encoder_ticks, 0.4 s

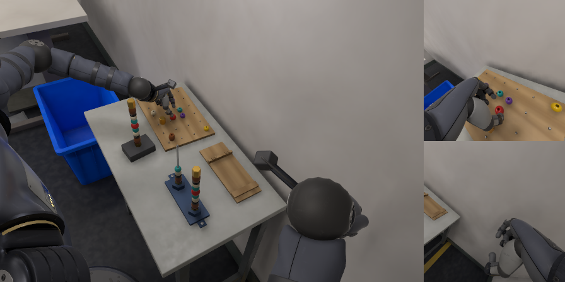R joints 132 82 -106 113 -94 79 -148, 478 -391 385, 0 0 -100, 100 0 0, 21, tips 16 22 106, 17 73 107, 6 44 74, -10 40 66, -22 39 59. L joints 67 53 -90 92 30 -59 117, 633 317 62, 28 -25 -93, -67 -74 0, 21, tips 15 -22 124, 15 -73 125, 6 -43 74, -10 -40 66, -21 -39 59. Torso joints 726. Base. Camera 143 -465 895, 45 50 -74, 78 -62 6
3545,2981,841,3338,979,2948,361,21,16,22,106,17,73,107,6,44,74,-10,40,66,-22,39,59,2806,2650,1019,3093,2392,1380,3375,21,15,-22,124,15,-73,125,6,-43,74,-10,-40,66,-21,-39,59,726,0,0,2048

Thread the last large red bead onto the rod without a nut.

3545,2981,841,3338,979,2948,361,21,16,23,106,17,73,107,6,44,73,-10,40,65,-21,39,59,2787,2639,1019,3073,2375,1395,3385,22,15,-21,124,15,-73,125,6,-44,74,-10,-40,66,-21,-40,59,726,0,0,2048
